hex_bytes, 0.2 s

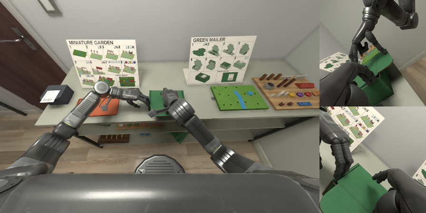R 30 481 339, -5 96 27, -20 -27 94, 96, tips 16 -12 123, 24 106 124, 6 106 125, -10 40 66, -22 39 60. L -100 518 350, 48 88 1, -88 48 -3, 47, tips 15 -16 124, 24 -79 125, 6 -77 125, -10 -40 66, -22 -39 59. Base. Head 0 55. Camera 1383, 0 84 55, 100 0 0

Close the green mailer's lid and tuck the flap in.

7FB8078028008008000007F57EA7ED8008008008008008008008008008008008007A57B47257E87FA7CF8CB800800800800800800800800800800800800800800800800800800800800
